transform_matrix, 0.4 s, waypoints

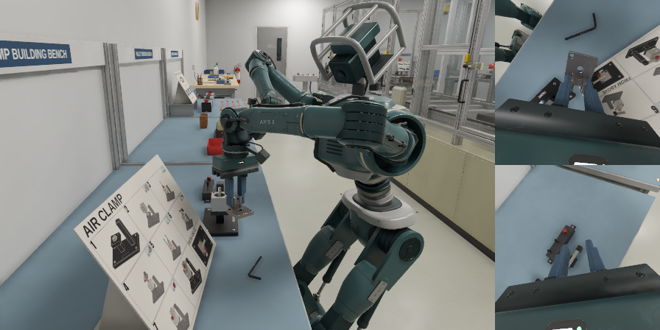R 348 -240 205, 35 -61 -71, -87 -50 0, 30. L 470 183 161, 1 0 -100, 93 36 1, 23. Base. Camera 661 1001 517, -25 -92 -30, -97 26 0
right matrix: 0.350 -0.868 0.352 0.348 -0.619 -0.497 -0.609 -0.240 0.703 -0.004 -0.711 0.205; gripper: 0.030
left matrix: -0.363 0.932 0.011 0.470 0.932 0.363 0.000 0.183 -0.004 0.011 -1.000 0.161; gripper: 0.023
base: 0.000 0.000 0.000

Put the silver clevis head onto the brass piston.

right matrix: 0.351 -0.868 0.352 0.348 -0.619 -0.497 -0.609 -0.240 0.703 -0.004 -0.711 0.204
left matrix: 0.103 0.995 0.007 0.475 0.995 -0.103 -0.003 0.020 -0.002 0.007 -1.000 0.188; gripper: 0.000
